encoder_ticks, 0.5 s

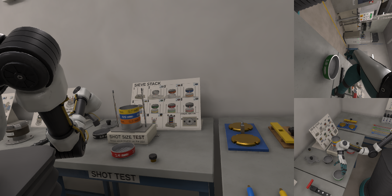R joints 37 -6 84 53 -105 -119, 559 -6 76, 48 47 -74, -64 76 6, 96, tips 15 -20 118, 21 114 120, 3 114 121, -13 115 117, -29 112 97. Torso joints 335. Base. Camera -370 -375 367, 98 -6 -17, -8 -99 -11
2475,1975,3001,2656,852,698,96,15,-20,118,21,114,120,3,114,121,-13,115,117,-29,112,97,335,0,0,2048

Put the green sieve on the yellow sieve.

2503,1952,2905,2637,866,637,96,15,-20,118,21,114,120,4,114,121,-13,115,117,-28,112,97,335,0,0,2048
